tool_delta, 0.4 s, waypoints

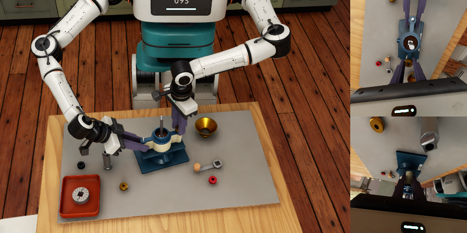R -74 1148 876, 71 66 26, -34 0 94, 22. L 48 1106 919, 0 100 0, -55 0 84, 26. Base. Camera 1254, 2 75 66, 100 -3 0

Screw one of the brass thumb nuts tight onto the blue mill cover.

R500500500500500500478 L498499500499500601474 B500500500
